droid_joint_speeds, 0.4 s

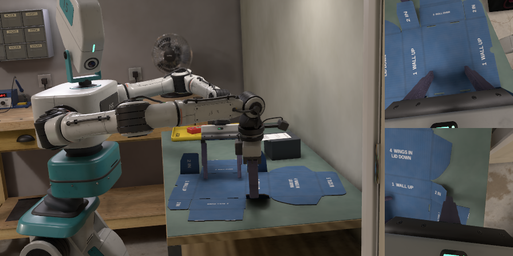R joints 102 30 -104 56 110 -86 25, 600 -235 48, 0 14 -99, 0 -99 -14, 0. L joints 99 26 -100 88 108 -66 -31, 494 16 18, 0 -35 -94, -100 -1 0, 100. Torso joints 276. Base. Camera 626 -1552 548, -14 96 -23, 99 12 -7

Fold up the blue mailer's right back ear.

[0.08, -0.30, -0.01, 0.00, 0.06, 0.02, 0.28, 1.00, 0.01, 0.00, 0.00, 0.01, 0.00, 0.00, 0.01, 0.22, -0.001, 0.000, 0.000, 0.002]
